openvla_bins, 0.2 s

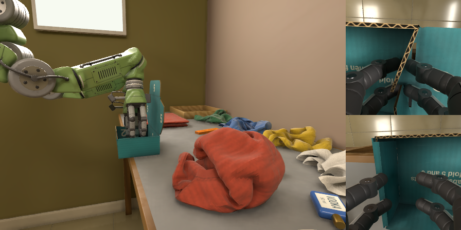R -122 61 690, 7 99 -7, -28 9 96, 33, tips 19 -26 147, 18 23 147, -18 24 147, -18 -23 147. L -174 90 853, 1 100 1, -31 -1 95, 2, tips 17 8 145, 18 -10 147, -18 -10 147, -18 8 145. Base. Camera 241, 0 -99 -16

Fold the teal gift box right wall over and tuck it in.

129 123 128 128 128 128 65 128 128 128 128 128 128 128 128 128 128 128 128 129 121 127 136 130 125 33 129 136 128 128 121 128 128 120 128 128 136 129 128 128 128
